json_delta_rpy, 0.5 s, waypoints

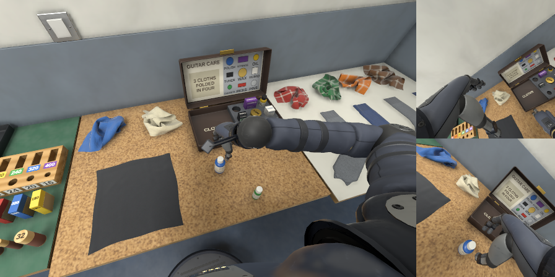R 436 -176 126, 0 0 -100, 100 6 0, 54, tips 14 12 125, 24 81 125, 6 82 126, -10 40 66, -21 39 60. L 500 -96 558, 0 0 -100, -100 0 0, 96, tips 15 12 123, 21 -106 124, 4 -106 125, -13 -107 122, -28 -104 102. Base. Head -18 52. Camera 122 -23 625, 59 -19 -79, -31 -95 0

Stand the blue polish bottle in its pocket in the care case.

{"right": {"position": {"x": -6.9, "y": 8.9, "z": -22.4}, "rotation": {"roll": 0.1, "pitch": 0.2, "yaw": 0.0}, "grip": 0.57, "thumb": {"thumb_x": 0.1, "thumb_y": -0.3, "thumb_z": 0.0}, "index": {"index_x": 0.0, "index_y": 0.3, "index_z": 0.0}, "middle": {"middle_x": 0.0, "middle_y": 0.3, "middle_z": 0.0}, "ring": {"ring_x": -0.1, "ring_y": 0.1, "ring_z": -0.7}, "little": {"little_x": -0.4, "little_y": -0.1, "little_z": -0.6}}, "left": {"position": {"x": 0.0, "y": -0.4, "z": -0.1}}, "head": {"pan": 0.1, "tilt": 0.0}}
